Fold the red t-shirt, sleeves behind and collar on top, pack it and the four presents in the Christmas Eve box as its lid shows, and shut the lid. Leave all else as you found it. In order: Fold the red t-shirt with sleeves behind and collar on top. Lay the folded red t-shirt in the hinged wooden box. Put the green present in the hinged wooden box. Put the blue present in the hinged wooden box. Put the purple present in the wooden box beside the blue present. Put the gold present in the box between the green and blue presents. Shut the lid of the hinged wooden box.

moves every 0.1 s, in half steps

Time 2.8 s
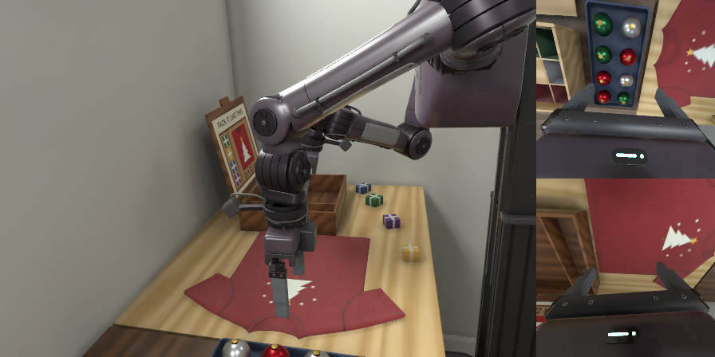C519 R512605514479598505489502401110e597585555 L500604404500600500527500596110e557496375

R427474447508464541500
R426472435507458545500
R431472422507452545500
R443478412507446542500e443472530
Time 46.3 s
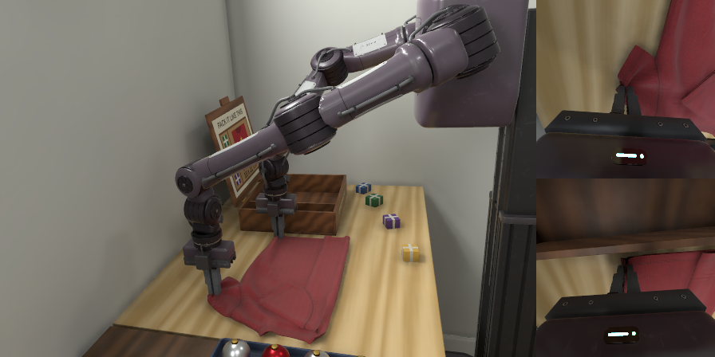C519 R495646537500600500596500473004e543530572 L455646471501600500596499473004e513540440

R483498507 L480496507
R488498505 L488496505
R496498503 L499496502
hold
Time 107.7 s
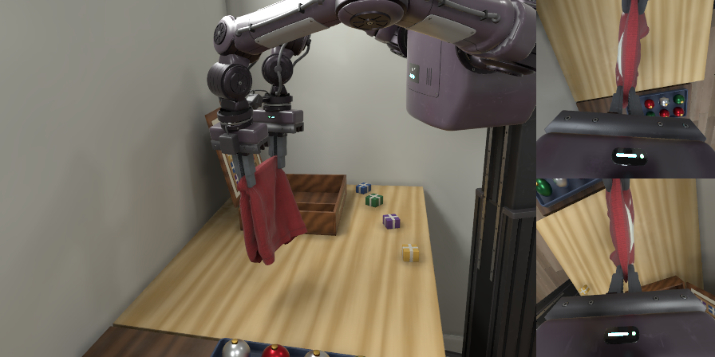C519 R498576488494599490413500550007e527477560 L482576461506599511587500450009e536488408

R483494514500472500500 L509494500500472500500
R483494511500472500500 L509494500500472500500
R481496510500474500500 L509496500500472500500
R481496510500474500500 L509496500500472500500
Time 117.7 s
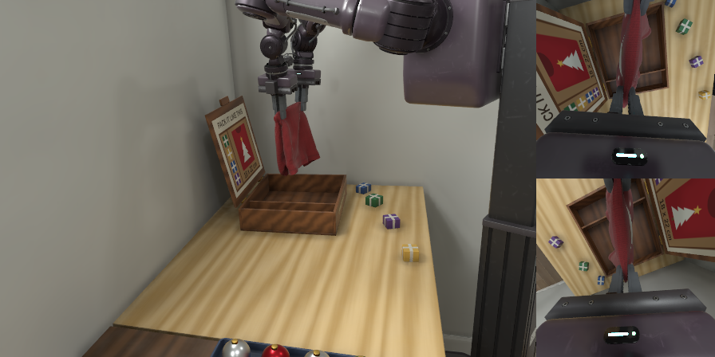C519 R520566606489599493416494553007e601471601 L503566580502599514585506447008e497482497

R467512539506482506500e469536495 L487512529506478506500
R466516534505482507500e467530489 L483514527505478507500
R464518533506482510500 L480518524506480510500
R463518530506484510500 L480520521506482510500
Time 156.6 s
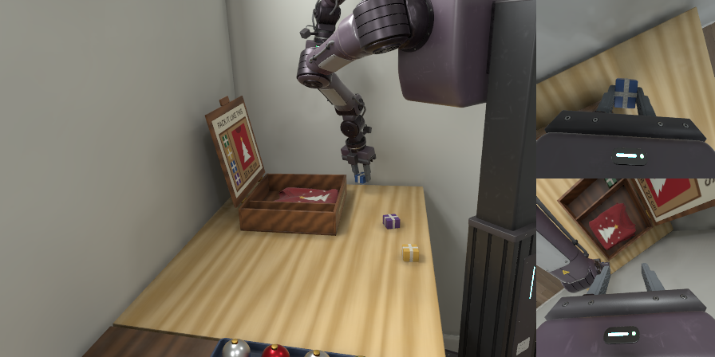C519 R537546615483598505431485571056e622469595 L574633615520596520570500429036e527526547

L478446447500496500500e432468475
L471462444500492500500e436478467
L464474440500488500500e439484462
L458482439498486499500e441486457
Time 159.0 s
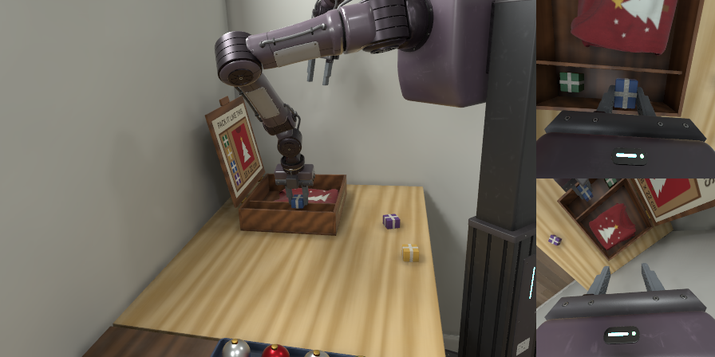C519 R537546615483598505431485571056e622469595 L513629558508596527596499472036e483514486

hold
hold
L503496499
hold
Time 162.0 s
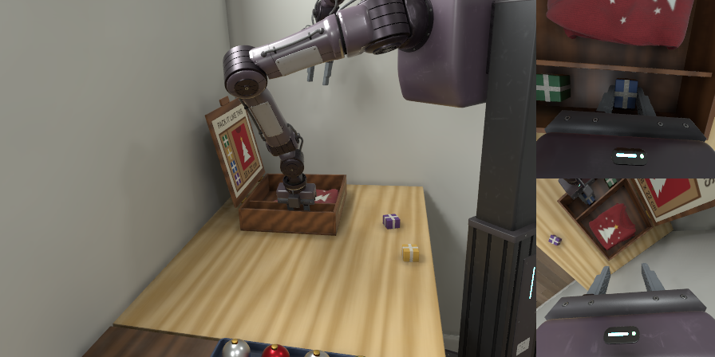C519 R537546615483598505431485571056e622469595 L513644558508596526596500472036e485521494

L503502499
L503504499
L502504501
L502506501
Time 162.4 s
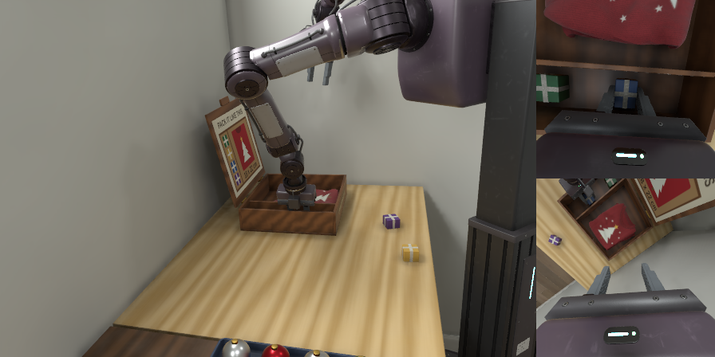C519 R537546615483598505431485571056e622469595 L513645558508596526596500472036e486522494

L503506499
L503504499
L503502499
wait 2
L503498499
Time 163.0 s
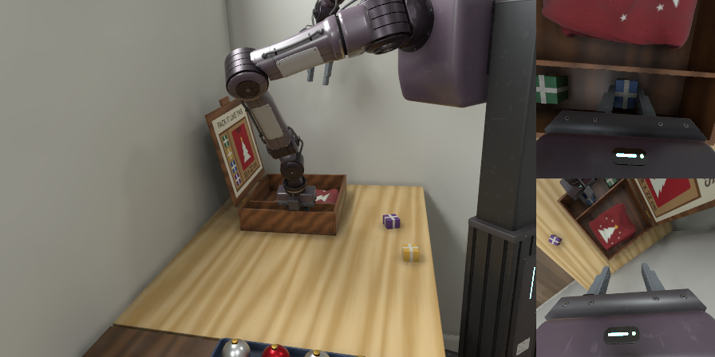C519 R537546615483598505431485571056e622469595 L513646558508596527596500472036e486522495

hold
hold
hold
L503498499500500500509
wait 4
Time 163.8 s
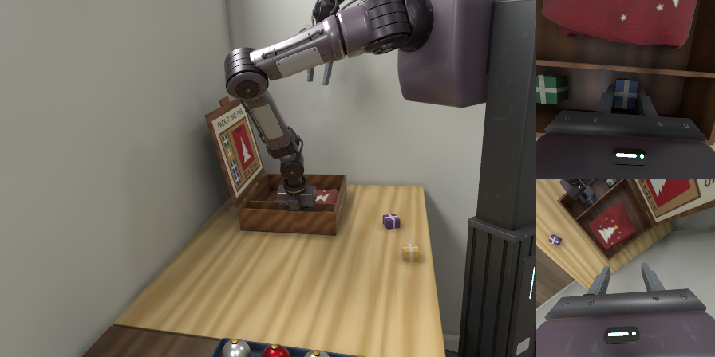C519 R537546615483598505431485571056e622469595 L513646558508596526596500472045e486522495

hold
hold
hold
L503488499
L503476499
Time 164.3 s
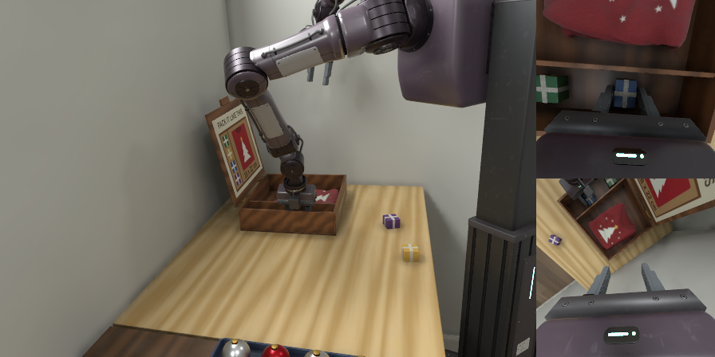C519 R537546615483598505431485571056e622469595 L514644558508596526596500472045e486522494

L503460499501498503500
L504448497
L510434499500498500500
L521428495498496499500
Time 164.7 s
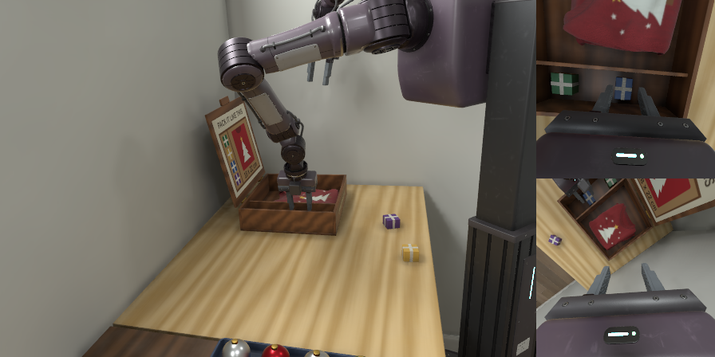C519 R537546615483598505431485571056e622469595 L515632558507596527596501474045e484517489

L541440492500492500500e496480491
L561462488500490500500e498488508
L574480485500488500500e502502522
L579490484500488500500e505514528
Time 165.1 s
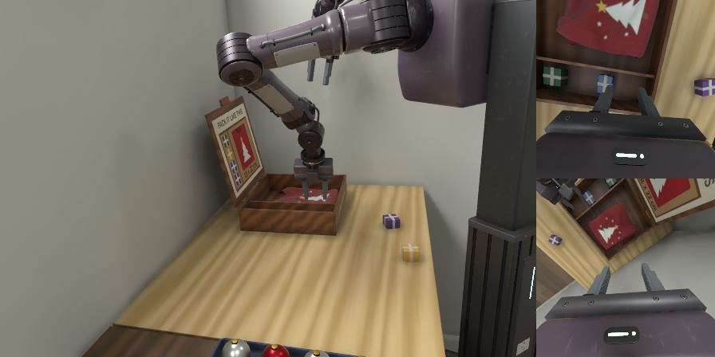C519 R537546615483598505432485571056e622469595 L528625556505596527598501482045e483514489

L581494485500488500500e509526530
L581496485500488500500e512526541
L582498483500488500500
L581498485500490500500
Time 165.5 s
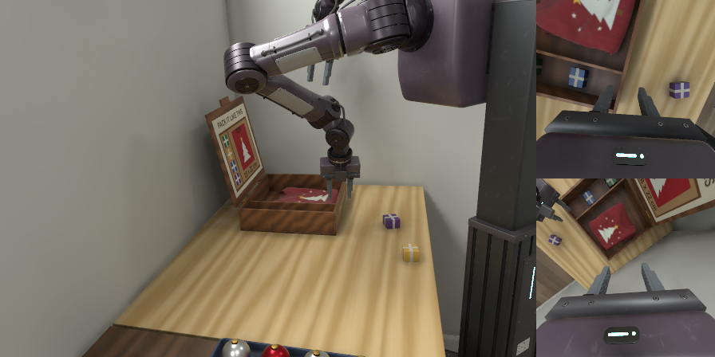C519 R537546615483598505431485571056e622469595 L546624552502596528600501491045e485520497

L583500486500490500500
L581504485500488500500
L581506485500488500500e538546559
L581510485500490500500e547548560
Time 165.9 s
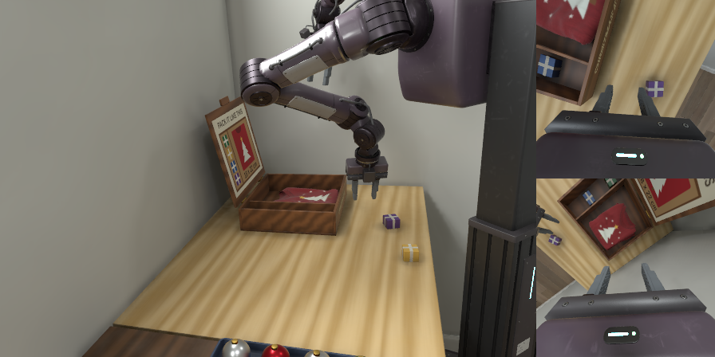C519 R537546615483598505431485571056e622469594 L564625549500596528600500499045e492529509

L581514485500488500500
L577518485500488500500
L560526485500492500500
L544532490500494500500
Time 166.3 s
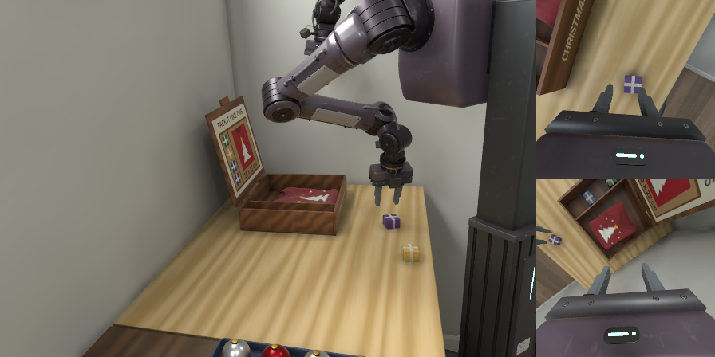C519 R537546615483598505432485571056e622469594 L578630546498596528600500507045e504542518

L529530493e526518514
L519522494500498500500e516508513
L508510498
L504502497
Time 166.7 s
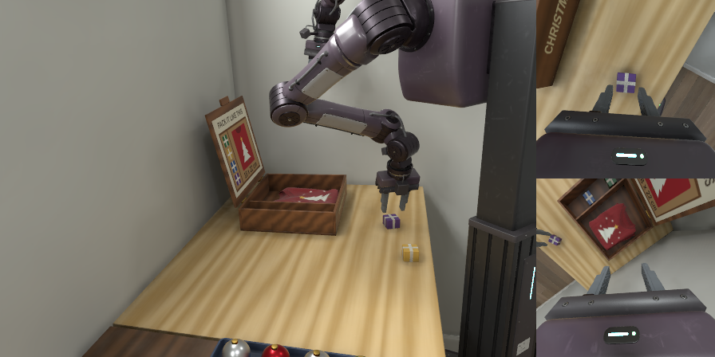C519 R537546615483598505431485571056e622469594 L582634545497596528600500509045e509545520

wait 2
L501504498500500500513
L503508499
L504512500500502500500
L506516501
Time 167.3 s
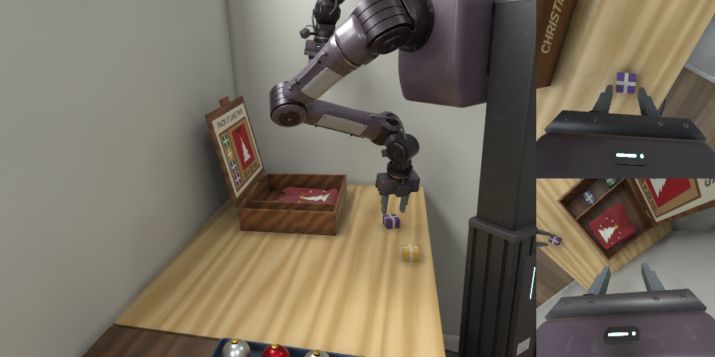C519 R537546615483598505431485571056e622469594 L582636545497596528600500508045e509545520

L504522502
L504526502
L504526505
L502526505
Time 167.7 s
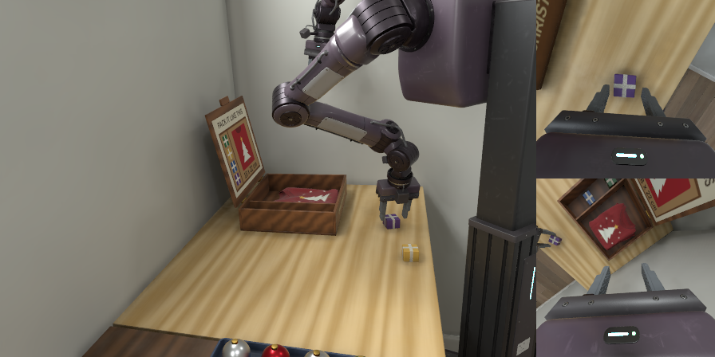C519 R537546615483598505431485571056e622469594 L582642546497596528600500508058e510546521

L500522504
L500518504e505496512
L500514504
L501508503
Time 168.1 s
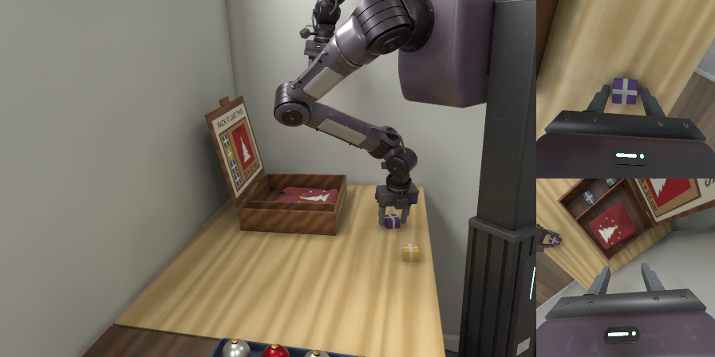C519 R537546615483598505431485571056e622469594 L582646548498596528600500508058e512546523

L502504501
hold
hold
L501498498500500500497
hold
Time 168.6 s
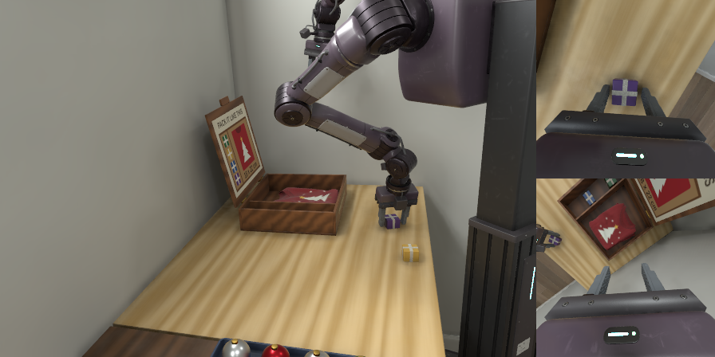C519 R537546615483598505431485571056e622469594 L582647548498596527600500508058e512546523

hold
hold
L501500498500500500497
hold
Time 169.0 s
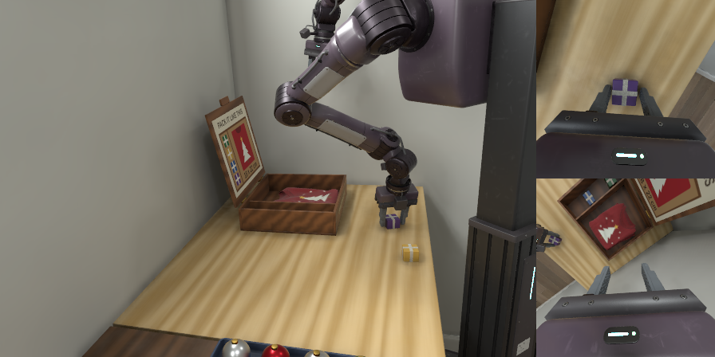C519 R537546615483598505431485571056e622469594 L582647548498596527600500508052e512546523

L500500500500500500497
hold
L503498499500500500497
hold
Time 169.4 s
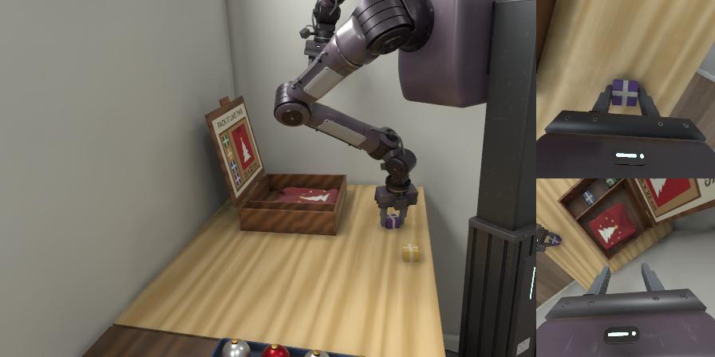C519 R537546615483598505431485571056e622469594 L582647548498596527600500508046e512546523

L503498499500500500497
L501500498
L501500498500500500497
hold
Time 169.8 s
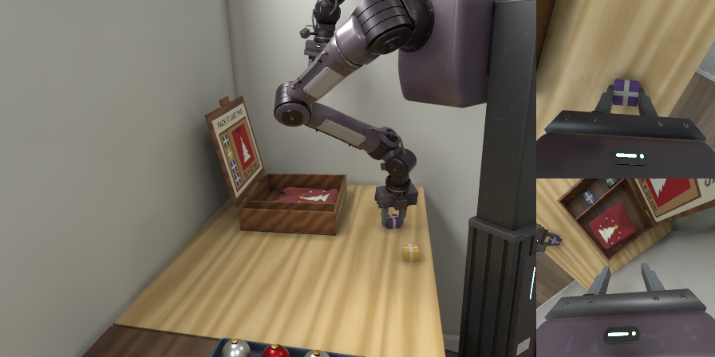C519 R537546615483598505431485571056e622469594 L582647548498596527600500508040e512546523

L501498498500500500497
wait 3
L501488498
L501476498502500501500
L499464497
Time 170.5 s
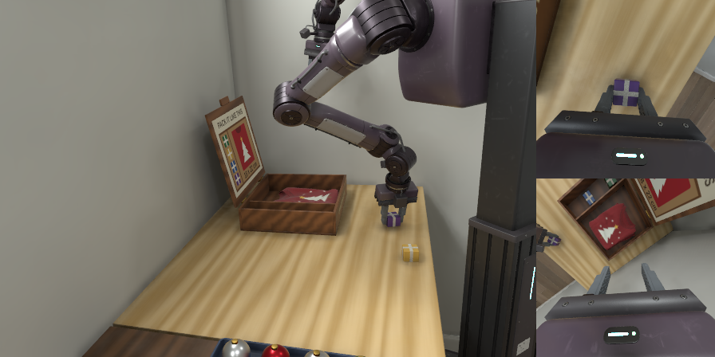C519 R537546615483598505431485571056e622469594 L582645548498596528600500508040e511546522

L497454496500502500500e485488494
L484444496500506500500e474474493
L471438498500508500500e465466488
L458444502499508502500
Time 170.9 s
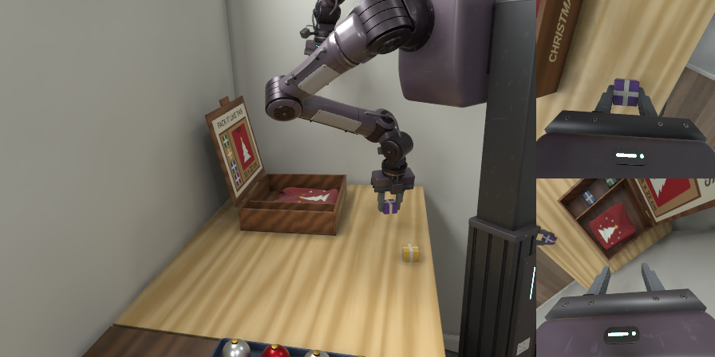C519 R537546615483598505431485571056e622469594 L578633547499596528600500504040e505541520

L448452504499510502500
L441462504500512500500
L435472503500514500500e448438458
L432482504500514500500e453440452
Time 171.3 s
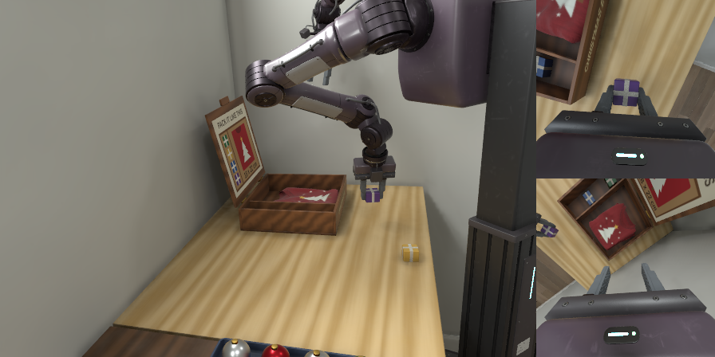C519 R537546615483598505431485571056e622469594 L565624549501596527600500495040e494529512

L431486506500514500500e459446446
L430490508502514501500e467454443
L430494508502514501500e471458444
L431496510500512500500
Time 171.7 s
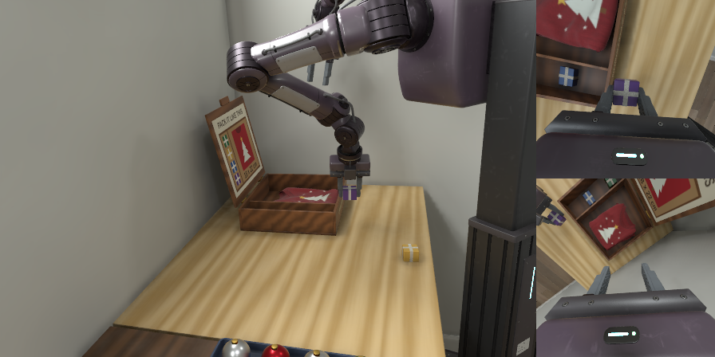C519 R537546615483598505431485571056e622469595 L549622550504596528599500484040e486518500

L430500512500512500500
L430504512499512502500
L435506510499510502500
L452516508500508500500
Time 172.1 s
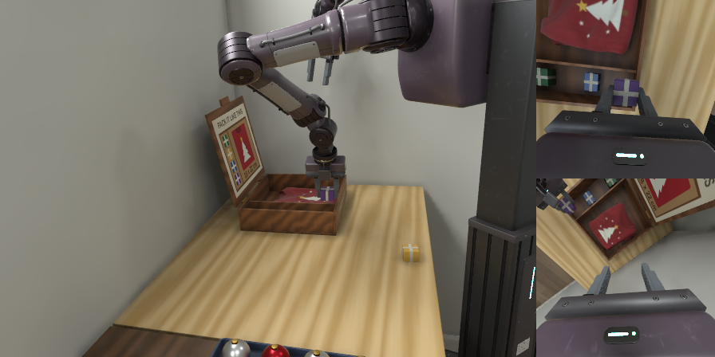C519 R537546615483598505431485571056e622469595 L533623553507596527597500475040e483513490

L471526507500506500500
L487528502
L498524499
L503514499
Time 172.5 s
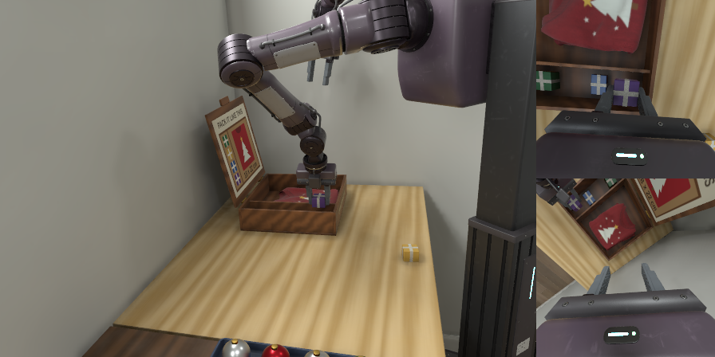C519 R537546615483598505431485571056e622469595 L529629554508596526596500473040e483515490

L503502499
hold
hold
L503508499
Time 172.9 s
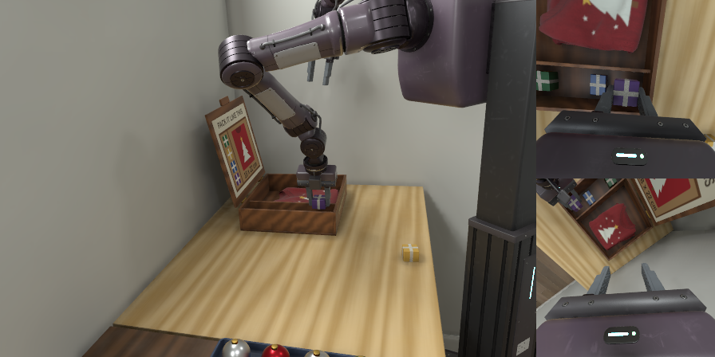C519 R537546615483598505431485571056e622469595 L529629554507596526596500473040e484516491

L503518499
L503530499e506514519
L503538499e506516522
L502540501e507520520
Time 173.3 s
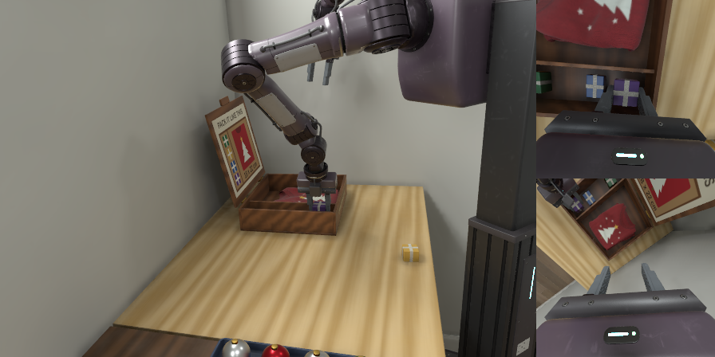C519 R537546615483598505431485571056e622469595 L529636554507596526596500473040e485518494

L503540499e508522518
L503532499e508522511
L503522499e505518503
hold
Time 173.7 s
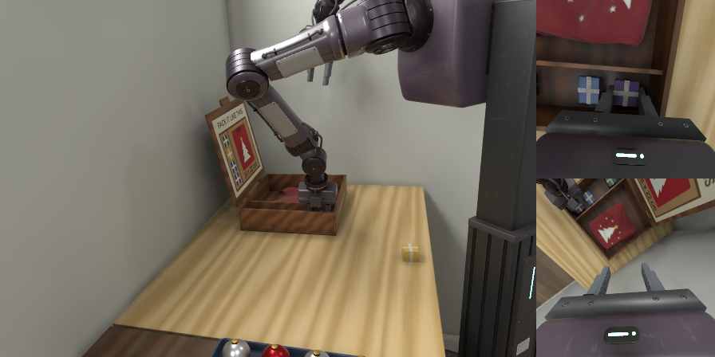C519 R537546615483598505431485571056e622469595 L529644554507596526596500473040e486523496

L501500498
hold
hold
L503500499
L503502499500502500500
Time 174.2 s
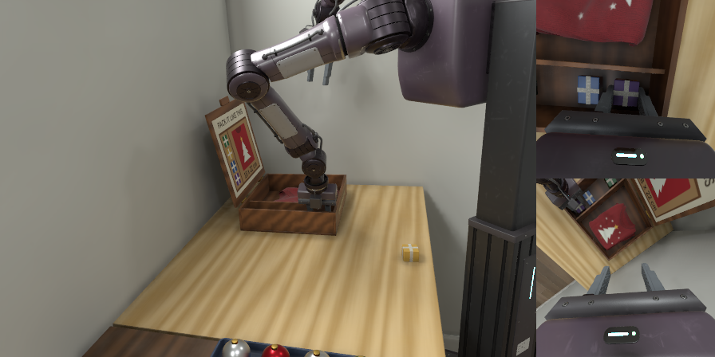C519 R537546615483598505431485571056e622469595 L529644554507596526596500472040e486523496

L503504499
L503506499
L503506499
L503504499
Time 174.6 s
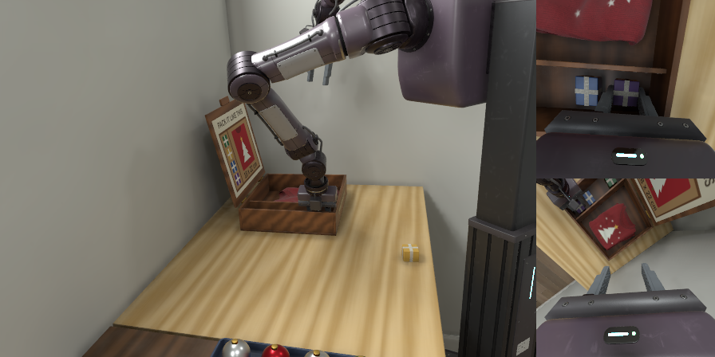C519 R537546615483598505431485571056e622469595 L529646554508596526596500472040e487524496

L503502499
L503498499
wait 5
L503498499500500500507
hold
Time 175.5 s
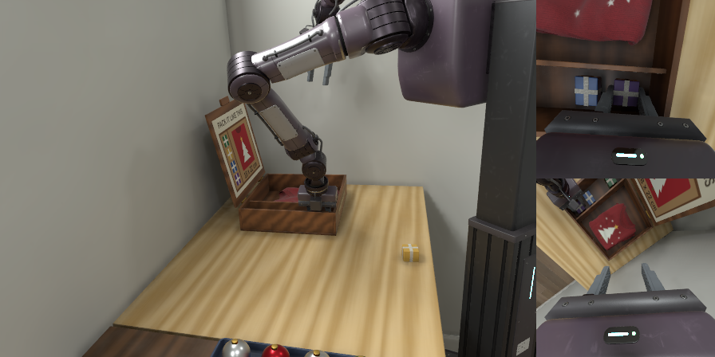C519 R537546615483598505431485571056e622469595 L529646554508596526596500472040e487524496

hold
hold
hold
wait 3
L501486498
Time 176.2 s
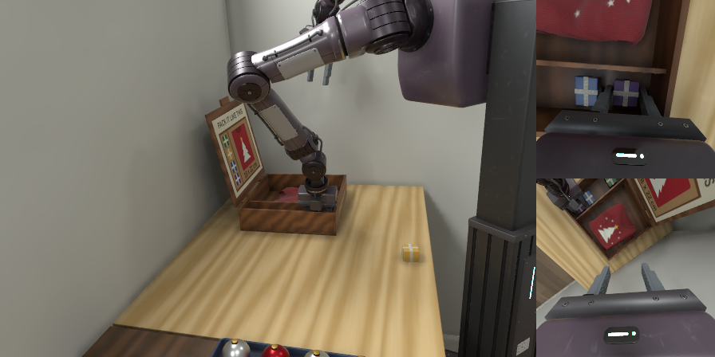C519 R537546615483598505431485571056e622469595 L529646554508596526596500472047e487524496

L501472498
L501456498
L502444496502498501500
L507430492
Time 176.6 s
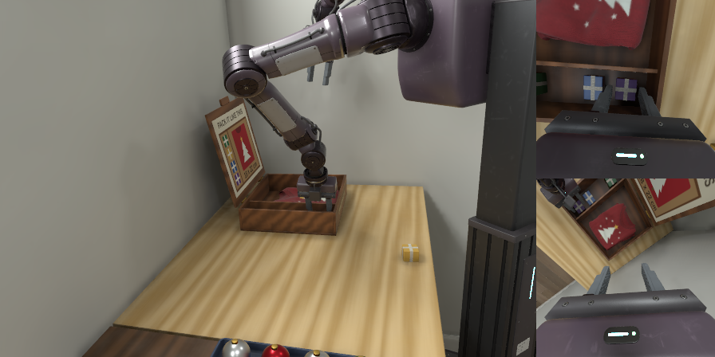C519 R537546615483598505431485571056e622469595 L529637554508596527596500472047e485520492

L512424482e489464469
L526448460500498500500e492474468
L541478438498496499500
L550494429498496499500
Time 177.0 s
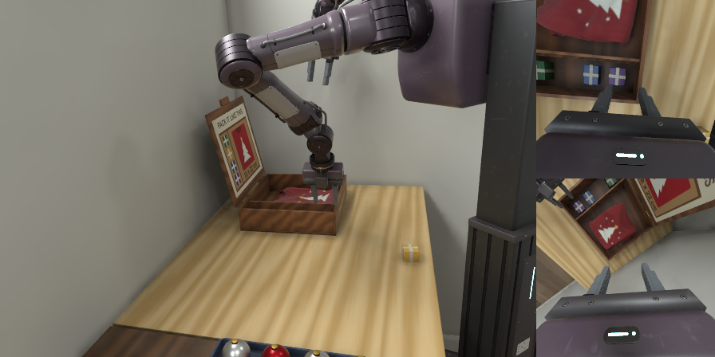C519 R537546615483598505431485571056e622469595 L534625546507596527597500474047e483515483

L553498427500496500500
L552500428500494500500e507518458
L554500429
L556504430500496500500e508520464
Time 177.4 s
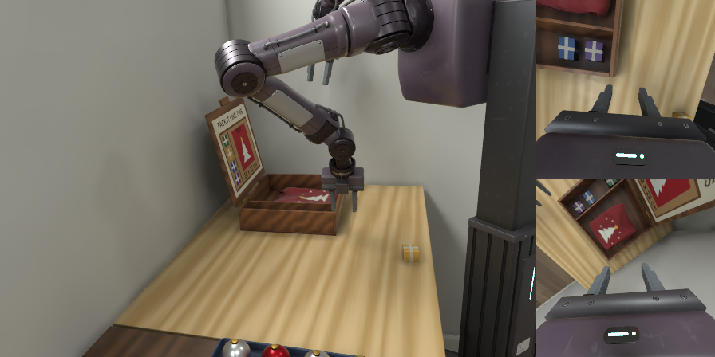C519 R537546615483598505431485571056e622469595 L545625530506596527597500478047e484518474

L555508432502496501500e513526459
L555512432502496501500e515530465
L557516433500496500500e515536472
L559518437500496500500e520548479
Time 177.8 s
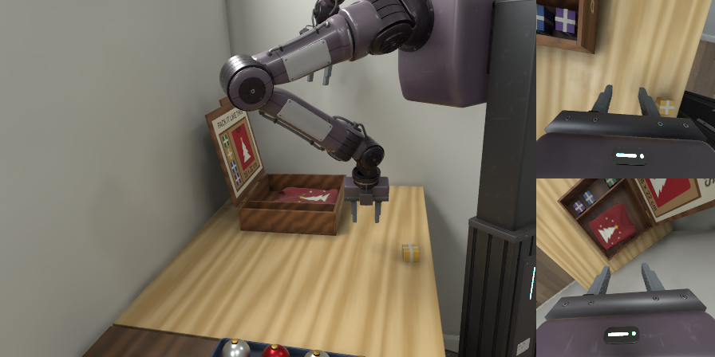C519 R537546615483598505431485571056e622469595 L557628515505596527598500481047e487525467

L562518440502496501500e527560483
L566520445502496501500e535572490
L568520450e543576492
L562518461500498500500e544568499
